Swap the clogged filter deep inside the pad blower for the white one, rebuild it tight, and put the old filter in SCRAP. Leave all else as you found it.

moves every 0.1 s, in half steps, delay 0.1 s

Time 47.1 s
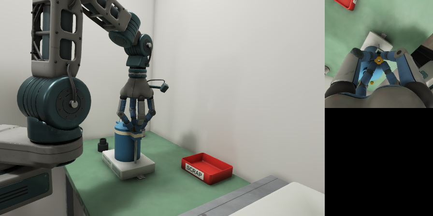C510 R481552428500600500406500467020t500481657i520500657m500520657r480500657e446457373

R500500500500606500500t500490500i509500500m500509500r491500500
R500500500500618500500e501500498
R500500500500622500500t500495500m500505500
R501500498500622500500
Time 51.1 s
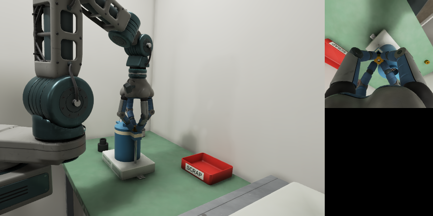C510 R481552428500600500434500575019t500481656i519500656m500519656r481500656e445457374

R501498498501380498500
R501498498501378498500
R500498500500382500500t500507497i489500495m500488494r512500494
R500498500500402500500t500502499i496500498m500496498r504500498
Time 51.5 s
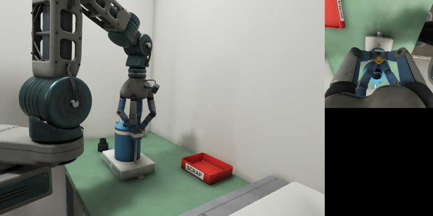C510 R481552428500600500400500497019t500480656i519500656m500519656r481500656e446457373

R500498500500434500500t500499500i501500500m500501500r499500500
R500498500500486500500t500497500i503500500m500503500r497500500
R500500500500538500500t500495500i505500500m500505500r495500500
R500500500500582500500t500493500i507500500m500508500r492500500
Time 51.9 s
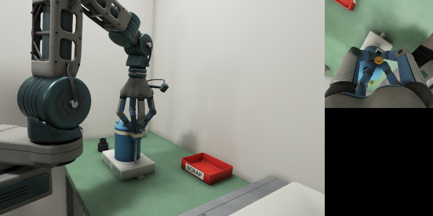C510 R481552428500600500406500466024t500478656i522500656m500521657r479500657e446457373

R500500500500608500500t500495501i506500501e501500498
R500500500500618500500t500497501m500505501r496500501
R501500498500622500500i502500501r498500501
R500500500500622500500
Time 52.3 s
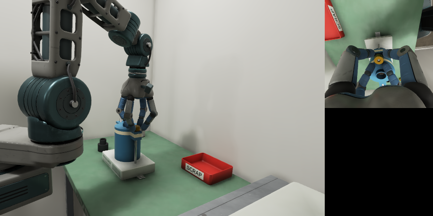C510 R481552428500600500409500542037t500472657i528500657m500528657r472500657e446457373

R499500502500622500500t500499500
R500500500500622500500i501500500
R500500500500622500500
R500500500500620500500
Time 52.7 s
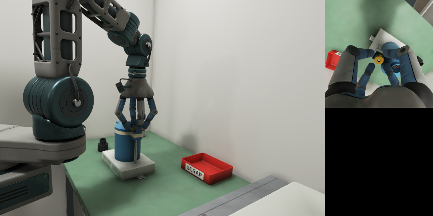C510 R481552428500600500465500594039t500471657i528500657m500529658r471500658e444457373

R500500500500620500500e498500504
R500500500500622500500
R500500500502622501500
R499500502502620501500
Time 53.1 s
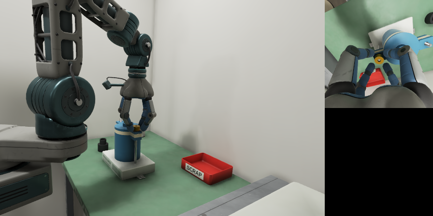C510 R481552428501600500560500580039t500471657i529500657m500529658r471500658e443457374

R500500500500620500500
R501500498500622500500
R500500500500622500500
R500498500500622500500
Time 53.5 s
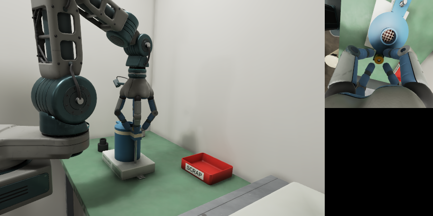C510 R481552428500600500599500516039t500471657i529500657m500529658r471500658e441457376

R500500500500622500500e490502509
R500500500500622500500
R500500500500620500500t500505500i494500500m500494500r506500500
R500500500500620500500t500511500i488500500m500488500r512500500
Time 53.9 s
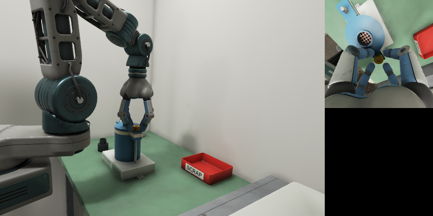C510 R481552428500600500567500426039t500471657i529500657m500529658r471500658e438457378

R500500500500618500500t500511500
R500500500500598500500t500503499i495500498m500494498r506500498e487500510
R500500500500570500500t500507497i489500495m500489495r512500495
R500500500500538500500t500510494i483500491m500483490r518500490
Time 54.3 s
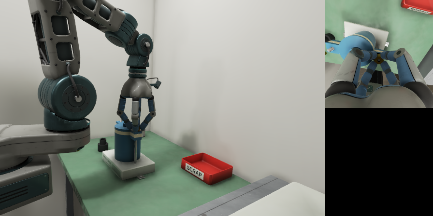C510 R481552428500600500496500400021t500480657i520500657m500520658r480500658e435458382

Rt500511495m500483491
hold
hold
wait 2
R500496500
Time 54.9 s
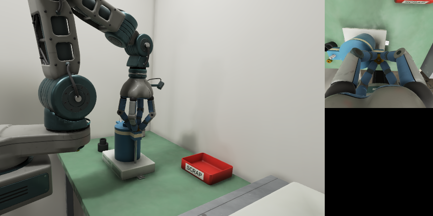C510 R481552428500600500486500401018t500481656i518500656m500518657r482500657e434458382

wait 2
R499496502500476500500
R499496502500446500500
R500496500500414500500
R500496500500392500500
